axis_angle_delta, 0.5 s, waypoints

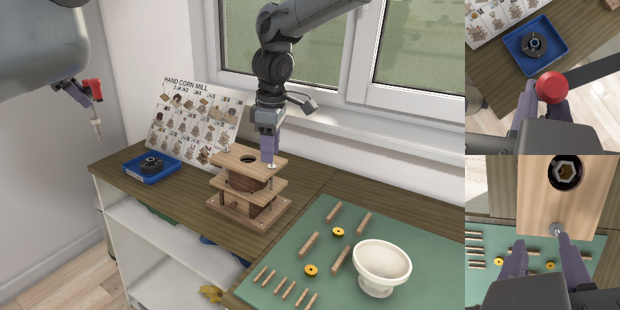R 381 -325 986, 0 1 -100, 100 -6 0, 38. L 453 239 1044, 23 -52 -82, -91 -42 0, 15. Base. Camera -299 -462 1366, 83 28 -49, 30 -95 -3

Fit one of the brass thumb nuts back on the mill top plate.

right position: -1.1 -10.1 -4.5; rotation: -0.01 -0.01 1.00 24.9
left position: 0.0 0.0 0.1; rotation: -1.00 -0.06 0.07 0.2; gripper: 0.0
base: 0.0 0.0 0.0
